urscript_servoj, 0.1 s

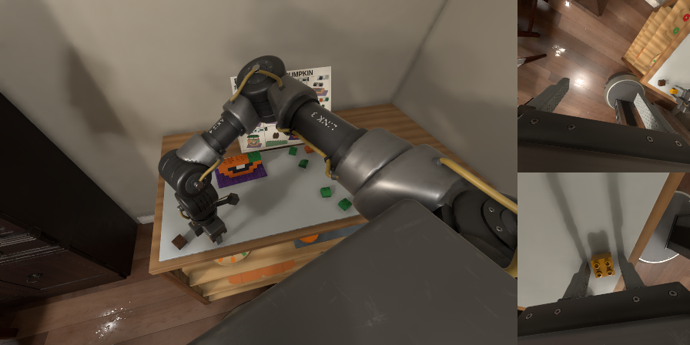R joints 92 3 -115 110 -66 -7 92, 402 -42 25, 0 0 -100, -97 -24 0, 48. L joints 146 39 -138 95 -81 40 131, 495 405 375, 0 0 -100, 0 -100 0, 110. Torso joints 684. Base. Head -30 50. Camera 117 -38 615, 56 -32 -77, -50 -87 0
servoj([1.6028, 0.0441, -2.0064, 1.9239, -1.1499, -0.1168, 1.6043]) # right
rq_move(144) # right
servoj([2.5548, 0.6846, -2.4076, 1.6646, -1.4166, 0.6904, 2.2891]) # left
rq_move(0) # left
set_torso([0.684])
set_base([0.000, 0.000, 0.0000])
set_head([-0.5239, 0.8726])

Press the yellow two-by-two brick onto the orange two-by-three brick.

servoj([1.6028, 0.0456, -2.0067, 1.9216, -1.1496, -0.1158, 1.6007]) # right
rq_move(237) # right
set_base([0.000, 0.000, -0.0003])
